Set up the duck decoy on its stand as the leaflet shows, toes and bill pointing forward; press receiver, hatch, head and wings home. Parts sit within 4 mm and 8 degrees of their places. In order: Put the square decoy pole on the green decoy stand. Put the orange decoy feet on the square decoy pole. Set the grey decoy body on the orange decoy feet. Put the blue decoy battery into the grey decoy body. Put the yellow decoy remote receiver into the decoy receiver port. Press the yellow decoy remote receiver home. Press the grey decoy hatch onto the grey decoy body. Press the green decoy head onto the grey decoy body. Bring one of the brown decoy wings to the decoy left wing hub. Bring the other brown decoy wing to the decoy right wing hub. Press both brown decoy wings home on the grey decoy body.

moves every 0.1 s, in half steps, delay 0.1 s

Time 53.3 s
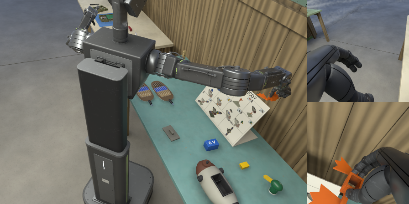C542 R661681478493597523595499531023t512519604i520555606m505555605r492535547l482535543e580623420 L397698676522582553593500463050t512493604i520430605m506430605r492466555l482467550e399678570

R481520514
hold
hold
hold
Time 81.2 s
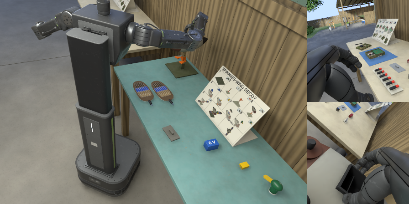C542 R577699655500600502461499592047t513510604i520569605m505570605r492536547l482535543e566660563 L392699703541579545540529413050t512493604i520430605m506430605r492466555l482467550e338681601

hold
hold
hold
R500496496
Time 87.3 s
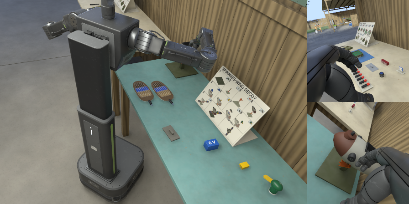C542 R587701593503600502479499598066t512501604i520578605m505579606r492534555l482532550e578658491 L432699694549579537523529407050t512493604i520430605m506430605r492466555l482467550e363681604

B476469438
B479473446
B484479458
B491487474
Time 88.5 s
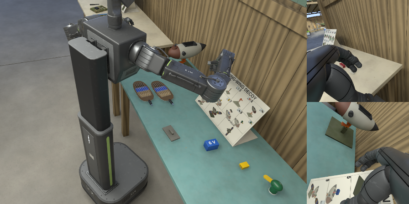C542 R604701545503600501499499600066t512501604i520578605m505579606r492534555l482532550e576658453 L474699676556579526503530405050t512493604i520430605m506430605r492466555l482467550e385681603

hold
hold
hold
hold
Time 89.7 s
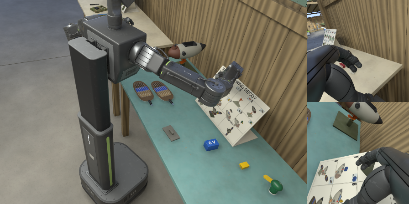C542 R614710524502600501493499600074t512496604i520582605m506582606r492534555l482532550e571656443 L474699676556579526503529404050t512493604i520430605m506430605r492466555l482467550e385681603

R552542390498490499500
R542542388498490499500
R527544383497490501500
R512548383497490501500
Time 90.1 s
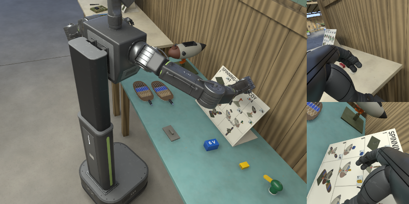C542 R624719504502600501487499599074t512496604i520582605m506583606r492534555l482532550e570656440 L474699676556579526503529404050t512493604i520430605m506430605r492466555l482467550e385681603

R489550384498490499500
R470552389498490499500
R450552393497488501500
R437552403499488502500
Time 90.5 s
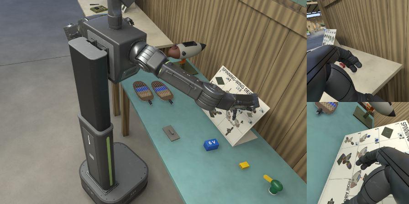C542 R622728483502600501481499598074t512496604i520582605m506583606r492534555l482532550e566653434 L474699676556579526503529404050t512493604i520430605m506430605r492466555l482467550e385681603

R427554412499488502500
R425556422499490502500
R431558437499490502500
R443556451499492502500
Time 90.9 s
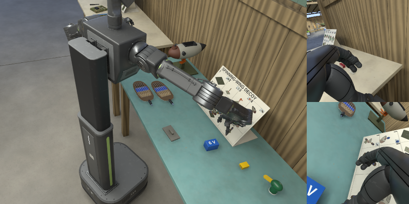C542 R609738467501600501474499597074t512496604i520582605m506583606r492534555l482532550e564648430 L474699676556579526503529404050t512493604i520430605m506430605r492466555l482467550e386681603

R460550467499494502500
R474540480497496501500
R486526492
R493514495
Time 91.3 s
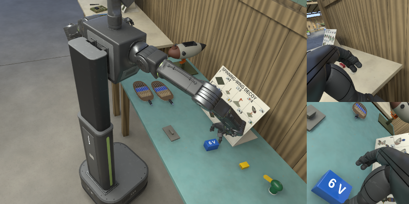C542 R603747462500600500470500596074t512496604i520582605m506583606r492534555l482532550e563650430 L474699676556579526503529404050t512493604i520430605m506430605r492466555l482467550e386681603

hold
R496500498
hold
hold
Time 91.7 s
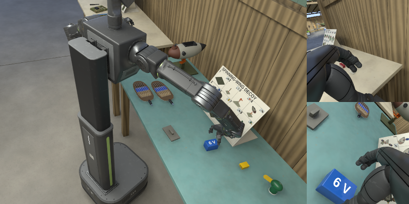C542 R602748462500600500470500595074t512496604i520582605m506583606r492534555l482532550e563651430 L474699676556579526503529404050t512493604i520430605m506430605r492466555l482467550e386681603

hold
hold
hold
R500500500
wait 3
R496512500t500504500i500497500m500498500
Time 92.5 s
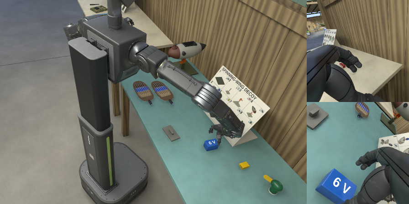C542 R603748462500600500470500595074t512496604i520582605m506583606r492534555l482532550e563651430 L474699676556579526503529404050t512493604i520430605m506430605r492466555l482467550e386681603

R495526502t500506500i500495500m500496500
R493538501503500499500t500506500i500495500m500496500
R494538499t500506500i500495500m500495500
R496534500t500506500i500495500m500495500
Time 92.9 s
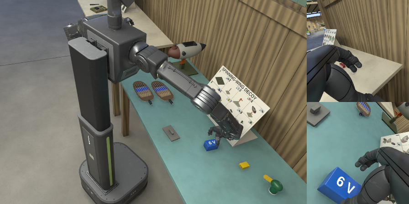C542 R602755462500600501470499595061t512503604i520576605m506577606r492534555l482532550e563656431 L474699676556579526503529404050t512493604i520430605m506430605r492466555l482467550e386681603

R497528501t500506500i500495500m500495500
R498522499t500505500i500495500m500495500
R498516499t500505500i500495500m500495500
R498510499t500505500i500495500m500495500
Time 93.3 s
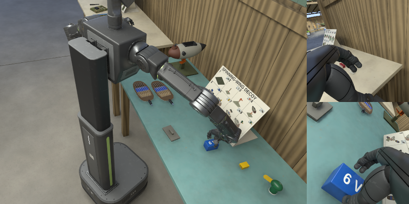C542 R602759462500600501470499595048t512510604i520570605m506571606r492534555l482532550e563661432 L474699676556579526503529404050t512493604i520430605m506430605r492466555l482467550e386681603

Rt500505500i500495500m500495500
Rt500499500i500495500m500495500
R498498499i500495500m500495500
Ri500498500m500494500
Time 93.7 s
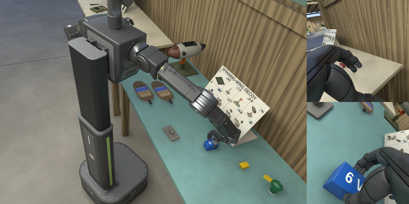C542 R602760462500600501470499595043t512510604i520565605m506566606r492534555l482532550e563661433 L474699676556579526503529404050t512493604i520430605m506430605r492466555l482467550e386681603

Ri500501500m500494500
Rt500501500i500499500m500499499
Rt501510499i499495499m500497498r500500499
Rt501519498i499491499m499493498r500500497l501501498
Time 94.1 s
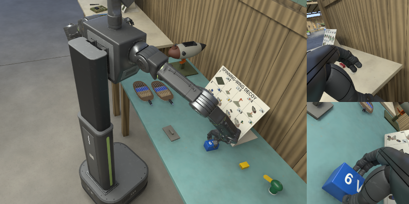C542 R602760462500600501470499595042t512510604i520564605m506564605r492534555l482532550e563661433 L474699676556579526503529404050t512493604i520430605m506430605r492466555l482467550e386681603

Rt502523496i499489498m499490497
hold
R498494499t502522496i499488498m500488497r500500498l501500498
R497476501r500500498
R498456506t501522496m500489497r500500498l500500498
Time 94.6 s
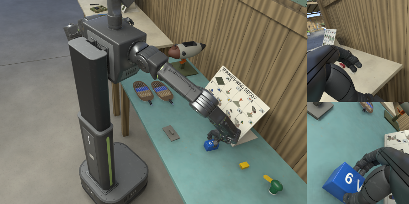C542 R602759462500600501470499595039t513511604i520563605m505563605r492534552l483533547e563660432 L474699676556579526503529404050t512493604i520430605m506430605r492466555l482467550e386681603

R492436523r500500498l500500498
R486426542
R479424569r500500498l500500498
R473432588
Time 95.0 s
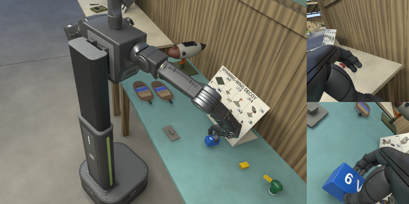C542 R601749467501600500470500595039t512511604i520562605m506563605r492534550l482533545e563649429 L474699676556579526503529404050t512493604i520430605m506430605r492466555l482467550e386681603

R470442600
R470450600r499501499l500501499
R472458590
R475464577
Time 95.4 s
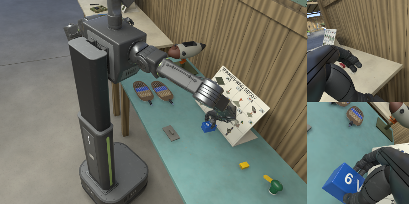C542 R595739485501600500470500595039t512511604i520562605m506563605r492535548l482534544e563644429 L474699676556579526503529404050t512493604i520430605m506430605r492466555l482467550e386681603

R482470562
R486474548r500501499l500501499
R490484528
hold
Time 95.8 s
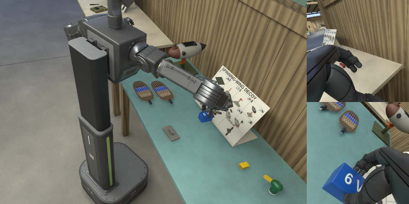C542 R592734496500600500470500595039t512511604i520562605m506563605r491536547l482535543e564645430 L474699676556579526503529404050t512493604i520430605m506430605r492466555l482467550e385681603

hold
hold
hold
B501502504
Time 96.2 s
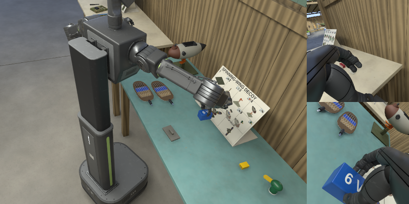C542 R592734496500600501470499595039t512511604i520562605m506563605r491536547l482535542e564645430 L474699676556579526503529404050t512493604i520430605m506430605r492466555l482467550e385681603

B505508515
B510516531
B515524546
B518530557
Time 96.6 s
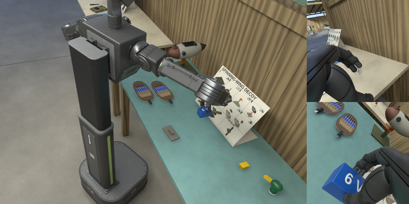C542 R591734510500600501464499593039t512511604i520562605m506563605r491536547l482535542e568645447 L462698681554579530509530405050t512493604i520430605m506430605r492466555l482467550e375681604

B520534564
B521536567
B521535566
B519531561
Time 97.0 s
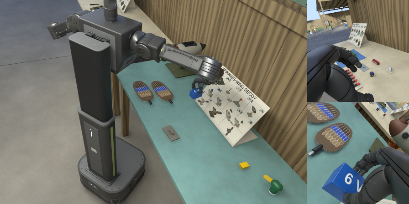C542 R582734554500600501446499584039t512511604i520562605m506563605r491536547l482535542e572645487 L421700697547579539528529408050t512493604i520430605m506430605r492466555l482467550e351681603

B515526551
B512520538
B507512522
hold
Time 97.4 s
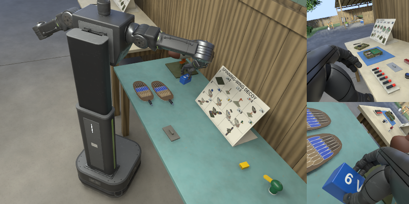C542 R569733583500600501435500576039t512511604i520562605m506563605r491536547l482535542e570645511 L390700702541579546540529413050t512493604i520430605m506430605r492466555l482467550e337681600

hold
hold
hold
hold
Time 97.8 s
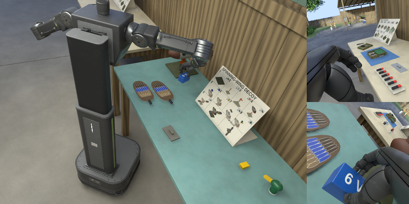C542 R570734583500600501435499576039t512511604i520562605m506563605r491536547l482535542e570645511 L390699701541579546541530414050t512493604i520430605m506430605r492466555l482467550e337681600

hold
hold
hold
hold
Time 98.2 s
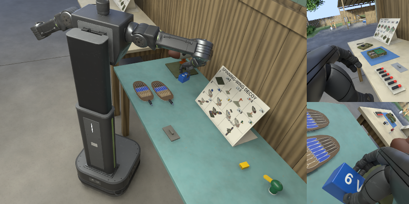C542 R569734584500600501435499576039t512511604i520562605m506563605r491536547l482535542e570645511 L390699702541579546541529413050t512493604i520430605m506430605r492466555l482467550e337681600

hold
hold
hold
R503486519
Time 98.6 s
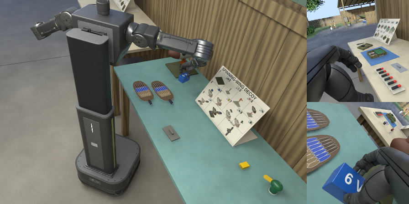C542 R570734584500600501435499576039t512511604i520562605m506563605r491536547l482535542e570645511 L390699702541579546541529413050t512493604i520430605m506430605r492466555l482467550e338681600

R508472541500502500500
R513456567500506500500
R516446583500510500500
R519436598501512498500
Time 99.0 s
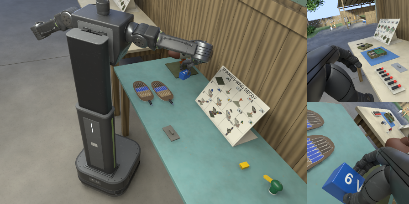C542 R571729592500600501436499577039t512511604i520562605m506563605r491536547l482535542e570651514 L390699702541579546541529413050t512493604i520430605m506430605r492466555l482467550e338681600

R520430605501512498500
R519426606501512498500
R519424606501512498500
R520426609501512498500
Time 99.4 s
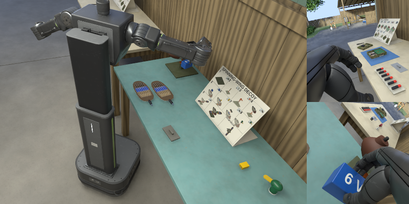C542 R575717611500600500442500582039t512511604i520562605m506563605r491536547l482535542e571661526 L390699702541579546541529413050t512493604i520430605m506430605r492466555l482467550e337681600

R520426609501512498500
R519428611501512498500e492514614
R519430611503512499500e488498619
R519436611503514499500e483486625
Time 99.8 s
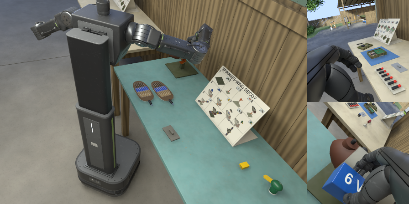C542 R579704631500600500448500586039t512511604i520562605m506563605r491536547l482535542e569664546 L390699702541579546541529414050t512493604i520430605m506430605r492466555l482467550e337681600

R519444611501514498500e475468622
R517460601501514498500e469464615
R516478588502514496500
R510502561502512496500
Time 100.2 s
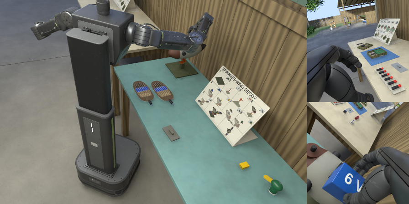C542 R583696651499600500456500590039t512511604i520562605m506563605r491536547l482535542e564659567 L390699702541579546541529413050t512493604i520430605m506430605r492466555l482467550e337681600

R506518535502508496500
R503520514
R501512503
R501504498
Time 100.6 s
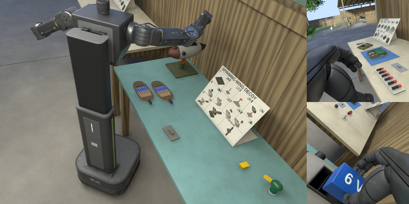C542 R584699658501600500460500592039t512511604i520562605m506563605r491536547l482535542e561659572 L390699702541579546541529413050t512493604i520430605m506430605r492466555l482467550e337681600

hold
hold
R497498497500502500500
hold
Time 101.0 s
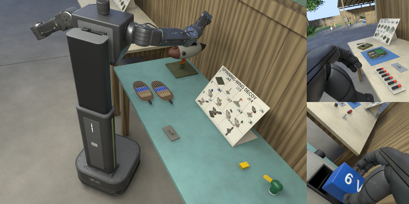C542 R585699658501600500461500592039t512511604i520562605m506563605r491536547l482535542e561659572 L390699702541579546541529413050t512493604i520430605m506430605r492466555l482467550e337681600

hold
R499496497
Rt502523495m499490497
hold
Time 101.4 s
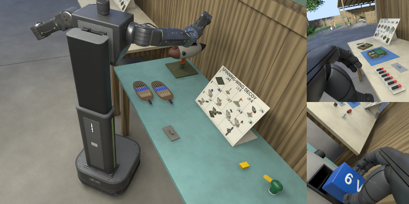C542 R585699658501600500461500592039t512511604i520562605m505563605r491536547l482535542e561659572 L390699702541579546541529413050t512493604i520430605m506430605r492466555l482467550e337681600

hold
hold
R498496495
hold
hold
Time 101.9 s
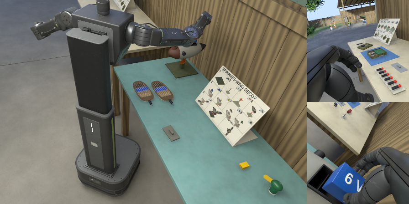C542 R585699658501600500461500592039t512512604i520563606m505563605r491536547l482535542e561659572 L390699702541579546541529413050t512493604i520430605m506430605r492466555l482467550e337681600

hold
R498498495502500501500
R500502496504500500500
R500506496
R500508496
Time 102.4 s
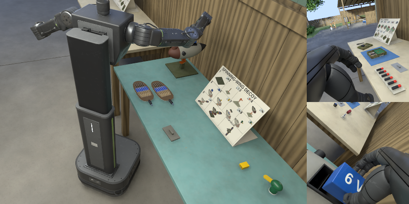C542 R585700658501600502461499592039t512512604i520563606m505563605r491536547l482535542e562660571 L390699702541579546541529413050t512493604i520430605m506430605r492466555l482467550e337681600

R497510497
R497510497
R499510497
R501510498
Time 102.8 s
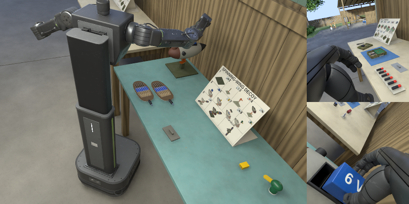C542 R585703658501600502461499592039t512512604i520563606m505563605r491536547l482535542e561661571 L390699702541579546541529413050t512493604i520430605m506430605r492466555l482467550e337681600

R501508498
R503508499
R503508499
R501508498
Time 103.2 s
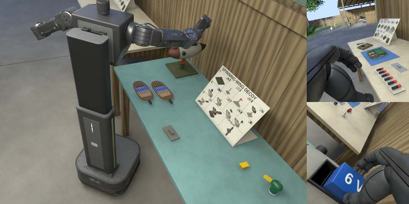C542 R586705658501600502461499592039t512512604i520563606m505563605r491536547l482535542e560662572 L390699702541579546541529413050t512493604i520430605m506430605r492466555l482467550e337681600

R499508497
R499510497
R499510497
R497510497
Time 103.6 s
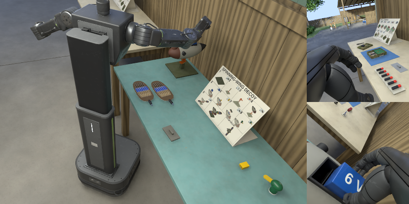C542 R586707659501600502461499592039t512512604i520563606m505563605r491536547l482535542e560662573 L390699702541579546541529413050t512493604i520430605m506430605r492466555l482467550e337681600

R497510497
R497510497
R497510497
R497510497
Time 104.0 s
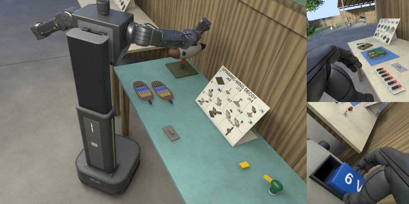C542 R585710659501600502461499592039t512512604i520563606m505563605r491536547l482535542e559664573 L390699702541579546541529413050t512493604i520430605m506430605r492466555l482467550e337681600

R497506497
R497502497m500491498
hold
R499496497
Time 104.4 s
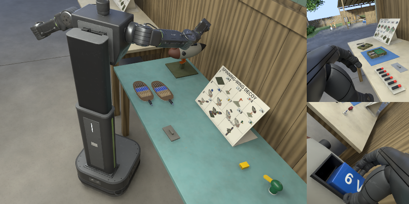C542 R585711659501600502461498592039t512512604i520563606m505563605r491536547l482535542e559664573 L390699702541579546541529413050t512493604i520430605m506430605r492466555l482467550e337681600

hold
hold
hold
hold
hold
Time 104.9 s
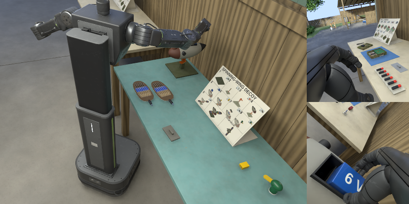C542 R585711659501600502461499592039t512512604i520563606m505563606r491536547l482535542e559664573 L390699702541579546541529413050t512493604i520430605m506430605r492466555l482467550e337681600

R498500495t501517497i499491498m500492498
R498502495t500506500i500497500m500497500
Rt500499500i500501500m500501500
Rt500499500m500502500
Rt500499500i500502500m500502500
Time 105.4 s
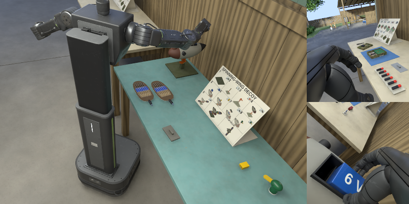C542 R585711658501600502461498592042t512510605i520564606m505564605r491536547l482535542e559664573 L390699702541579546541529413050t512493604i520430605m506430605r492466555l482467550e337681600

R499498497t500498500i500503500m500503500
R499478497t500495500i500508500m500508500r500500501l500499502
R499454497t500497500m500508500r500499503
R500428496m500505500r500497504l501498505
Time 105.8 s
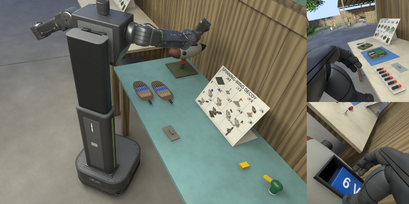C542 R585709658501600502461499592050t512507605i520569606m505569605r491536548l482535543e560663573 L390699702541579546541529413050t512493604i520430605m506430605r492466555l482467550e337681600

R495418491t501500500r500499505l500500503
R475430467l500500502
R452456440r500500503l500500501
R437484418r500500502l500500501
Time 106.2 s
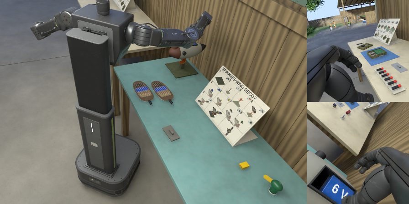C542 R582696654502600502461499592053t513506605i520572606m505572605r492534553l482534547e565661564 L390699702541579546541529413050t512493604i520430605m506430605r492466555l482467550e337681600

R433504414r500500502l500500501e533508390
R438516421l500500501
R444518432r500500501l500500501
R455514448
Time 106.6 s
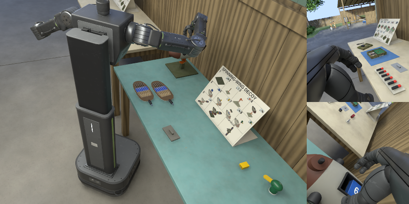C542 R572697641502600502461499592053t513506605i520572606m505572605r492534555l481534548e570662546 L390699702541579546541529413050t512493604i520430605m506430605r492466555l482467550e337681600

R467508461l501500501
R480504476
hold
Rl500499501
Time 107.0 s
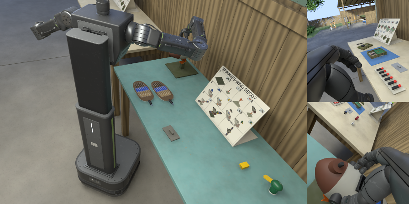C542 R566698635502600502461499592053t513506605i520572606m505572605r492534555l482534549e571661540 L390699702541579546541529413050t512493604i520430605m506430605r492466555l482467550e337681600

hold
hold
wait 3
R501500498
hold
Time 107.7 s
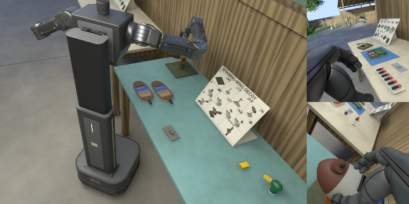C542 R566698635501600502461499592053t513506605i520572606m505572605r492534555l482533550e571661540 L390699702541579546541529413050t512493604i520430605m506430605r492466555l482467550e337681600

hold
hold
R499498497
B498498500
B493493500
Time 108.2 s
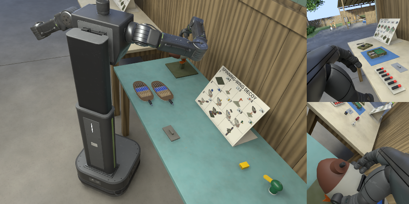C542 R567698635501600502461499592053t513506605i520572606m505572605r492534555l482533550e571661540 L390699702541579546541529413050t512493604i520430605m506430605r492466555l482467550e338681599

B488488500
B483483500
B478479501
B474474501
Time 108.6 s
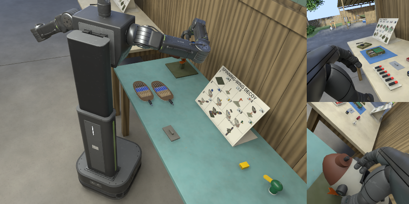C542 R570698626501600502461499592053t513506605i520572606m505572605r492534555l482533550e575661530 L394699692541579546541529413050t512493604i520430605m506430605r492466555l482467550e341681590

B470470500
B466466500
B462463501
B459460501
